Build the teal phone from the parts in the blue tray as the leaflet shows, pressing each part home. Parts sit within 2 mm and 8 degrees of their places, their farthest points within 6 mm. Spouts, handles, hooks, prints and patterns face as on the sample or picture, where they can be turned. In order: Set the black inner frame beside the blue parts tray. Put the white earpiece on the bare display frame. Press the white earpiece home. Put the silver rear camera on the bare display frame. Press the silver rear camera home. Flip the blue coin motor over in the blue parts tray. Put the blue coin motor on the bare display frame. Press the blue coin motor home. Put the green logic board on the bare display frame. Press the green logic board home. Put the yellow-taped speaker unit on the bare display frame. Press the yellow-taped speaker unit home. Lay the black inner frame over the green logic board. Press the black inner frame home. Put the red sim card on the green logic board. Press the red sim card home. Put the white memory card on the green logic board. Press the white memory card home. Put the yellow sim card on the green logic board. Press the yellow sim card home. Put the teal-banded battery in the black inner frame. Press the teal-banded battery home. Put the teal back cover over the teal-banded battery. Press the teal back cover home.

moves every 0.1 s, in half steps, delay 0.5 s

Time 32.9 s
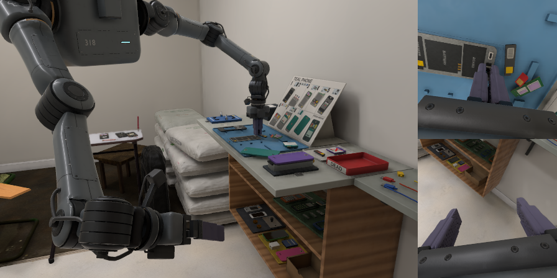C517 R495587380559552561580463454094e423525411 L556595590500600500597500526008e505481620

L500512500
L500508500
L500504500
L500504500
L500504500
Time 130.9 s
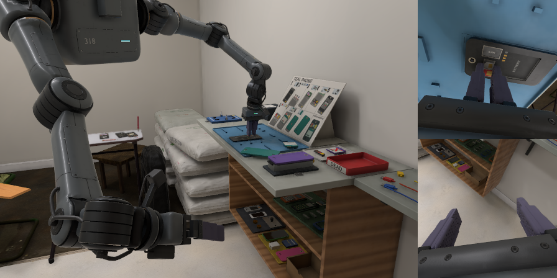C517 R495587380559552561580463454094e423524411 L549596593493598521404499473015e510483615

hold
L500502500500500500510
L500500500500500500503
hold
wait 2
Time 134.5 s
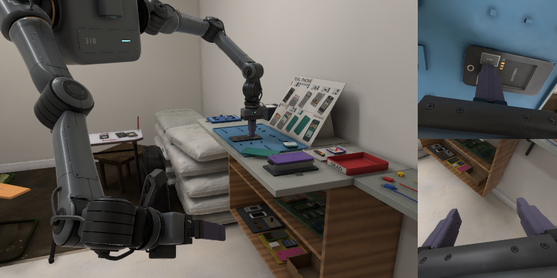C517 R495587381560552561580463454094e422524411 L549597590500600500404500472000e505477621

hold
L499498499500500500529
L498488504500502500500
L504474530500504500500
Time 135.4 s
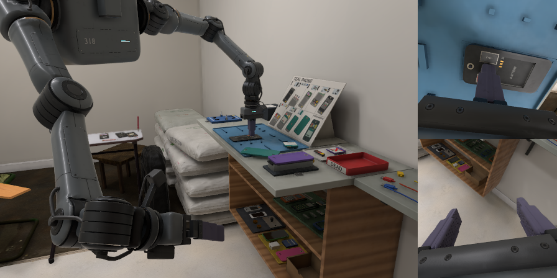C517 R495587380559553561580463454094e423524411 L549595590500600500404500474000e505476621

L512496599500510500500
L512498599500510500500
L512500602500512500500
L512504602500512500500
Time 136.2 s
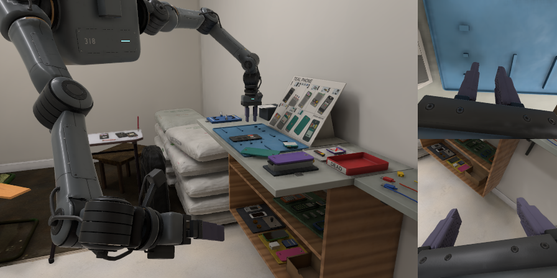C517 R495587380559552561580463454094e423524411 L554589635500600500401500489029e500467626

L506516541
L504508513
hold
hold
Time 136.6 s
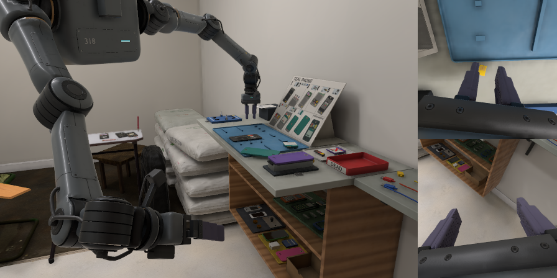C517 R495587380559552561580463454094e423524411 L556591656500600500400500497029e503477623

hold
L500516500500502500490
L501530501e507522487
L501528499e507518490
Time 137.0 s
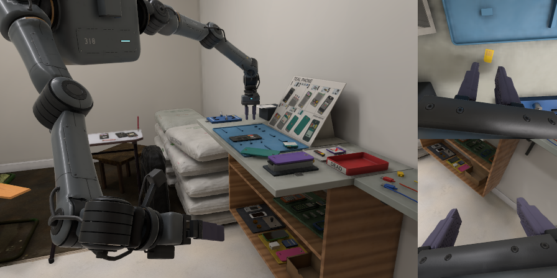C517 R495587380559552561580463454094e423524411 L557593661500600500400500498029e505483620

L500516500501500499500
L500510503
L501508501
L500508500
L500508500
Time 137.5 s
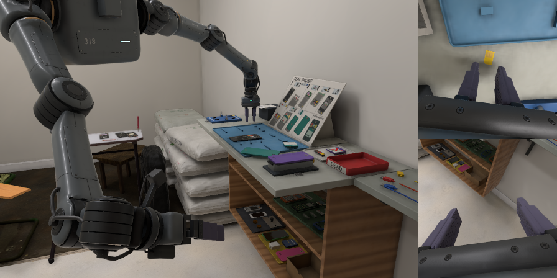C517 R495587380559553561580463454094e423525411 L557598661500600500400500499029e506487618

hold
hold
L500504500500500500497
L500504500500500500496
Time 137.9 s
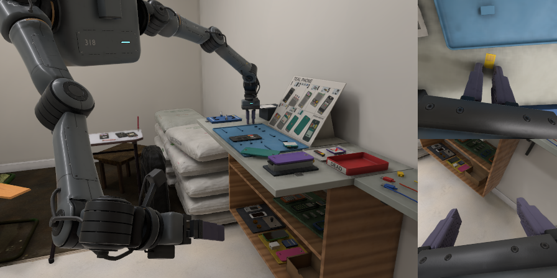C517 R495587380559552561580463454094e423525411 L558600661500600500400501499019e506488618

hold
hold
hold
hold
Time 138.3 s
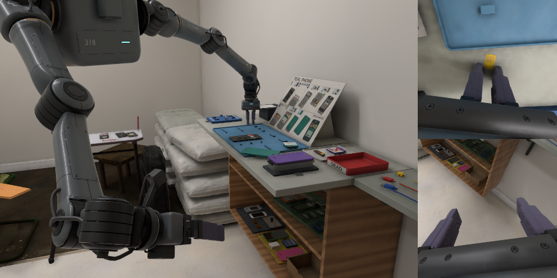C517 R495587380559552561580463454094e423525411 L557600661500600500400500499019e506489617

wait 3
L500502500501500499497
hold
L501504499500500500500
L500504497500500500496
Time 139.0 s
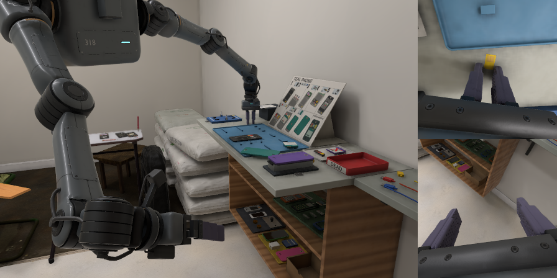C517 R495587380559552561580463454094e423525411 L557600661500600500400500499015e506489617

hold
hold
hold
L499500499
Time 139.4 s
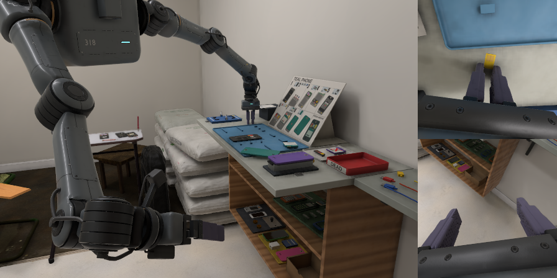C517 R495587380559552561580463454094e423525411 L557600662500600501400500499013e506489617

hold
L500502500500500500503
hold
hold
L500498500
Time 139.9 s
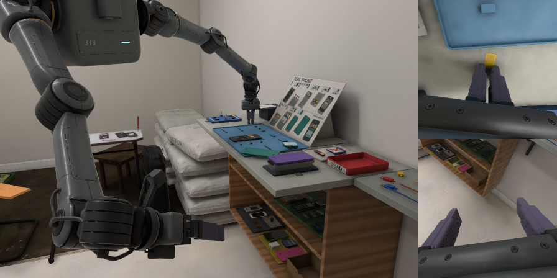C517 R495587380559552561580463454094e423525411 L557600662500600501400500499011e506489618

L500492500
L500486500
L500484500
hold
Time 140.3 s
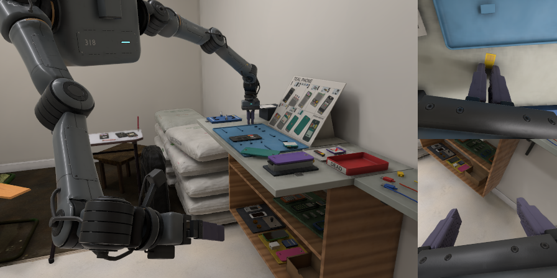C517 R495587380559552561580463454094e423525411 L557600662500600500400500499011e506489617

L500498500
hold
hold
L500500500500500500505
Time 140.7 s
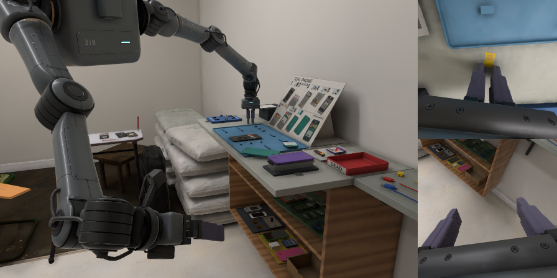C517 R495587380559552561580463454094e423525411 L557598662500600501400500499014e505486619

hold
hold
L501500499500498500500
hold
L499500499
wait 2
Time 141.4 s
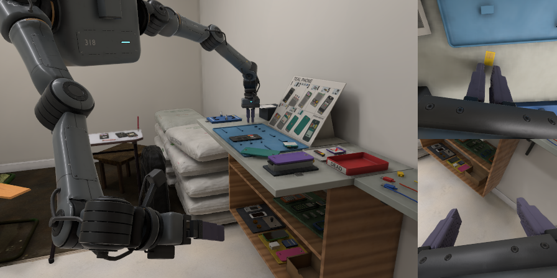C517 R495587380559552561580463454094e423525411 L557597661500600501400500499014e505486619

L500506500
L500512500
L500512500
L500510500
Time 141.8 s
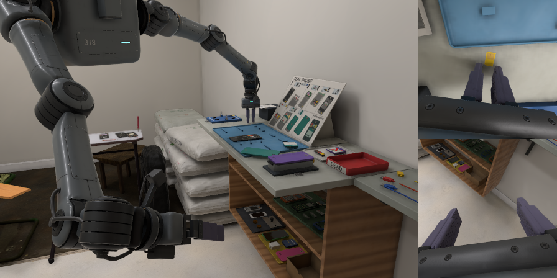C517 R495587380559552561580463454094e423525411 L557597661500600501400500498019e505485619

L501508501
L500506500
L499504499
hold
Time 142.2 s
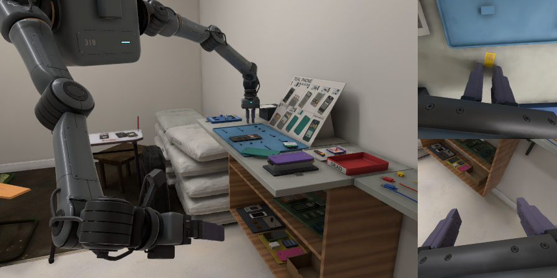C517 R495587380559552561580463454094e423525411 L557599661500600500400500498019e506487618

hold
L500502500500500500497
hold
hold
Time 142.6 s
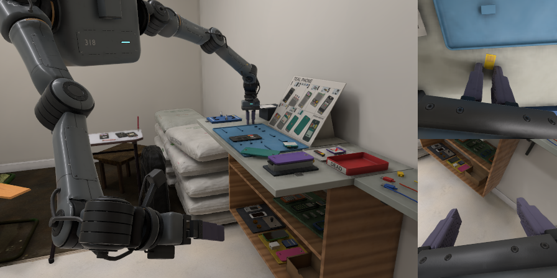C517 R495587380559552561580463454094e423525411 L557600661500600501400500498019e506489618

hold
L501502499500500500497
hold
hold
hold
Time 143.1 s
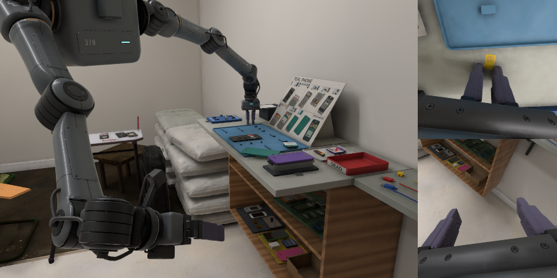C517 R495587380559552561580463454094e423525411 L557600661500600500400500498019e506489617

L500506500503500500500
L500508500504500499500
L499508499506500500500
L497508497508500500500
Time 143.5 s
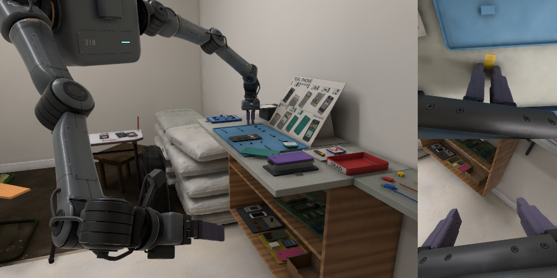C517 R495587380559552561580463454094e423525411 L557600661500600500400500498015e506489617

L497506494514500500500
L497504494517500500500
L497502494520500500500
L499500496520500500500
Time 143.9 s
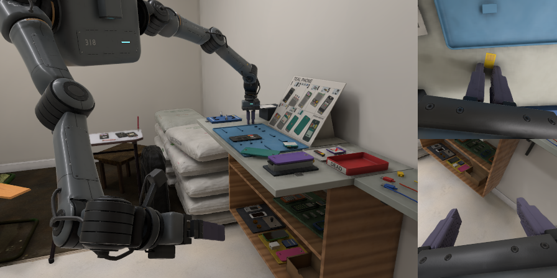C517 R495587380559552561580463454094e423525411 L558600662500600503400500498015e506488617

L499502499514500500500
hold
hold
hold
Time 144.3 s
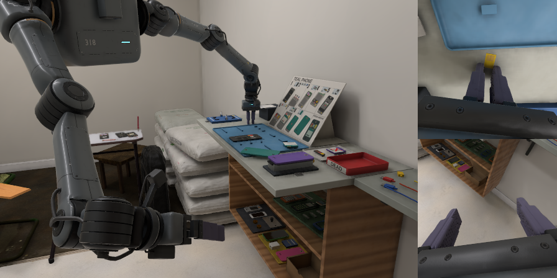C517 R495587380559552561580463454094e423525411 L558600661500599515400500498015e506484619

L499502499500500500496
L499502499500500500509
hold
hold
hold
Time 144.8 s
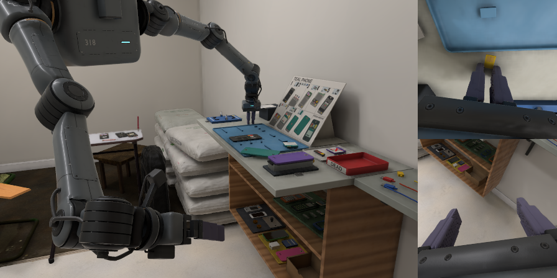C517 R495587380559552561580463454094e423525411 L557600661500598521400500498015e506483619

L500500500
hold
hold
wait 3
L500496500
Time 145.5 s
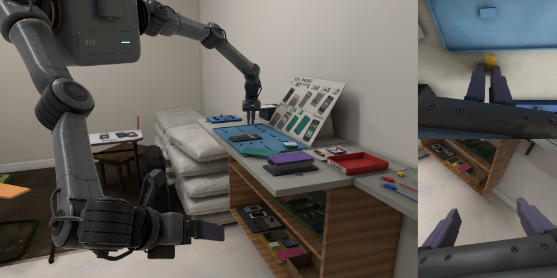C517 R495587380559552561580463454094e423525411 L557599661500598521400500498014e506483619

L500492500
L500488500
L500486500
L500488500
L500496500
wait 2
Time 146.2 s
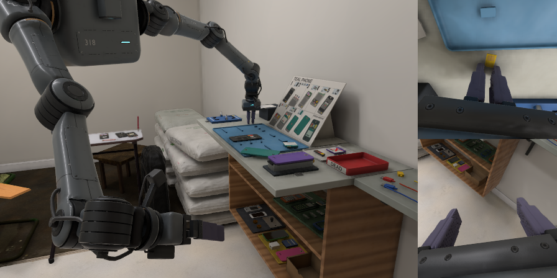C517 R495587380559552561580463454094e423525411 L557598661500598521400500498014e505482620

L500502500494500500505
L500502500489500500500
L499502501486500500500
L499502501486498500500
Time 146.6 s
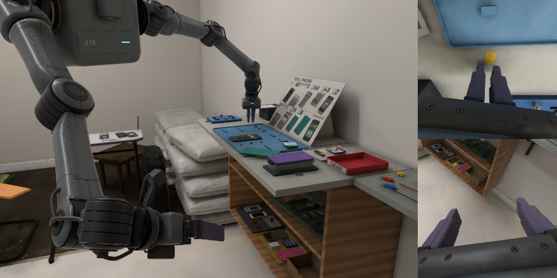C517 R495587380559552561580463454094e423525411 L557596661500598521400500498014e505481621

L500502500486498500500
L500502500486500500500
L499502499486500500500
L499502499489500500500
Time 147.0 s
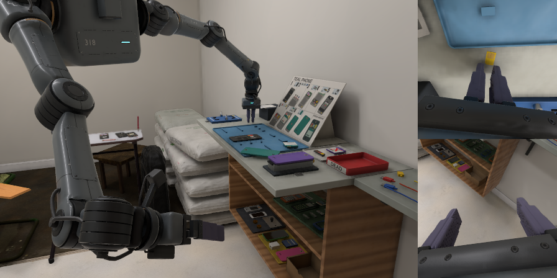C517 R495587380559552561580463454094e423525411 L557597661500599514400500498015e505482620

L500508500493500498500
L499512501497500500500
L500512500
L500510500
